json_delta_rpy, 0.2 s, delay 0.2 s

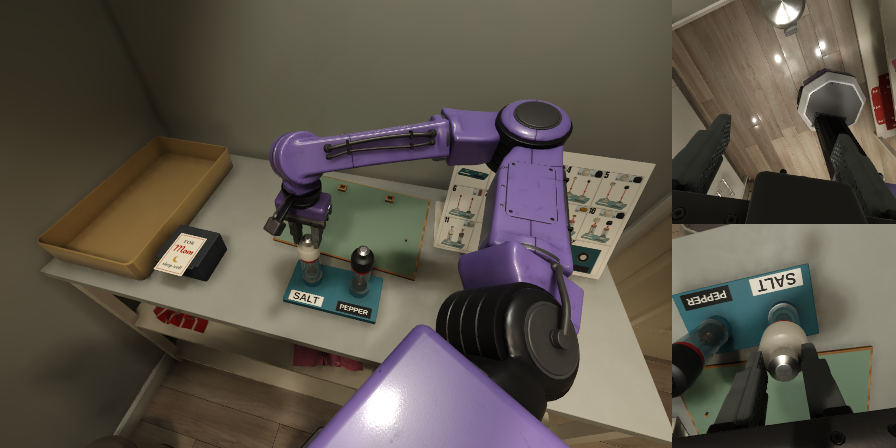R 426 -272 187, 0 0 -100, 86 51 0, 33. L 364 434 458, 0 0 -100, 0 -100 0, 94. Base. Head -43 50. Camera 107 -53 681, 47 -45 -76, -69 -73 0

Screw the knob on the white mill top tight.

{"right": {"rotation": {"roll": 0.0, "pitch": 0.0, "yaw": 24.1}}}
